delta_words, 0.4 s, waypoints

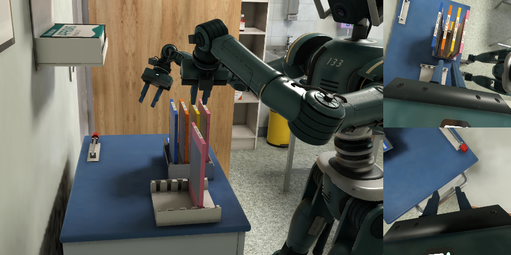R -152 455 1501, -36 81 -47, -93 -24 29, 40. L 30 303 1036, -9 86 50, 99 1 15, 19. Base. Camera 1510, 1 35 94, 100 -3 0

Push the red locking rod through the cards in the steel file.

R left 3 down 5 away 8 tipaway 1 ccw 2 tipleft 1 L right 49 up 9 near 86 tipaway 0 B500500500
